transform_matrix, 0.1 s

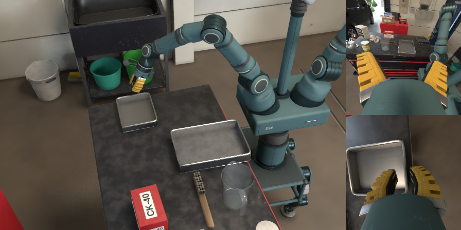R -68 -723 87, 14 -49 -86, -99 -10 -10, 29. L 395 108 357, -2 -99 -16, -100 3 -5, 87. Camera 1425 -792 1359, -70 12 -71, 20 98 -3
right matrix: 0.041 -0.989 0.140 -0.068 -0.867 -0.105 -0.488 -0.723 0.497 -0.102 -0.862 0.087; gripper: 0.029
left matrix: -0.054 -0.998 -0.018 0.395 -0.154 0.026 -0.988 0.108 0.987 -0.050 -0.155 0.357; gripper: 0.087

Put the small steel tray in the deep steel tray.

right matrix: 0.030 -0.990 0.139 -0.066 -0.866 -0.095 -0.491 -0.727 0.499 -0.105 -0.860 0.078; gripper: 0.028
left matrix: -0.054 -0.998 -0.018 0.395 -0.154 0.026 -0.988 0.109 0.987 -0.051 -0.155 0.357
